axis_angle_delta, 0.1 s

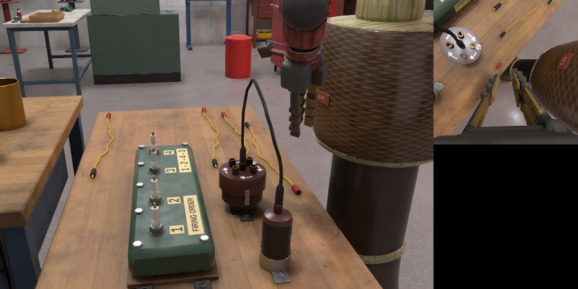R 353 152 200, -24 -35 -91, -74 -54 40, 31. Base. Camera 803 908 512, -30 -87 -39, -95 32 0

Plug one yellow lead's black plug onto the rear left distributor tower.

position: 0.0 -5.6 -0.5; rotation: 0.60 0.22 -0.77 15.0
base: 0.0 0.0 0.0
